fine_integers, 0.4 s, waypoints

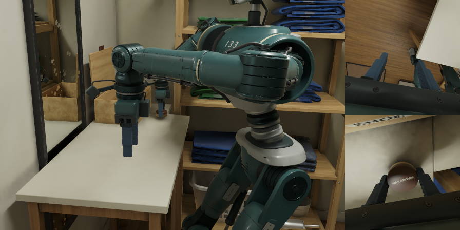R 194 -594 31, -3 -3 -100, -32 -95 4, 57. L 441 258 217, 0 -1 -100, -30 -95 1, 60. Base. Camera 527 1046 542, -22 -93 -30, -97 22 2
19389,-59393,3064,30667,-5009,-308,5678,44092,25768,21690,30962,-4759,-17,5957,0,0,0

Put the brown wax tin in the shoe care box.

22586,-60401,14258,30437,-5103,-312,5245,44084,25777,21692,30961,-4759,-14,5957,-4,1,-1
